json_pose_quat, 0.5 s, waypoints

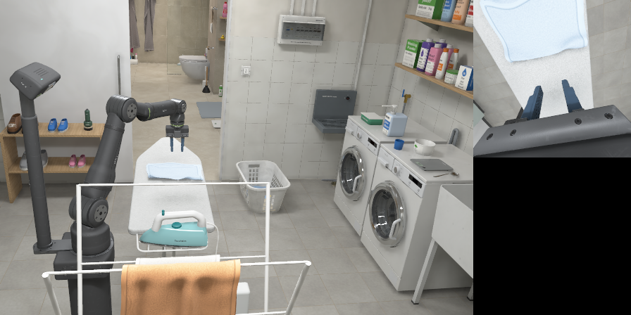R 383 485 1077, 1 0 -100, 100 -1 1, 40. Camera 296 -1569 1928, 17 90 -39, 98 -16 7
{"arm": {"position": [0.383, 0.485, 1.077], "rotation": [0.004, 0.711, 0.703, 0.002], "gripper": 0.040}}

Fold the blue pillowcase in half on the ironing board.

{"arm": {"position": [0.405, 0.528, 1.043], "rotation": [0.058, 0.472, 0.880, 0.023]}}
